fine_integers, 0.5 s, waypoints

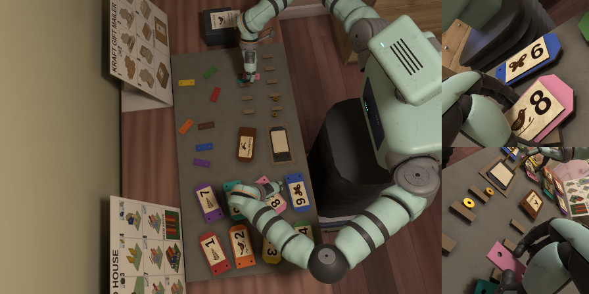R 432 -279 61, 0 1 -100, 20 98 1, 11, tips 15 23 91, 15 55 92, 5 38 54. L 426 154 27, -2 -1 -100, 88 48 -2, 56, tips 13 -4 105, 18 -73 105, 4 -73 105. Base. Camera 561 431 1248, 1 -36 -93, -99 11 -5
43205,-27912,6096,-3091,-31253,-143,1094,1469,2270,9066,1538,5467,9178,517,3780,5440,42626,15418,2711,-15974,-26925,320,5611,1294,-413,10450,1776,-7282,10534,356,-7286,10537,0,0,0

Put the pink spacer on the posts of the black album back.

39045,-9065,8409,-1130,-31371,-249,0,1481,2754,8869,1599,4962,8973,519,3782,5431,42637,15445,2698,-15969,-26929,323,4130,1259,-1203,10455,1767,-6874,10543,357,-6936,10517,6,10,2
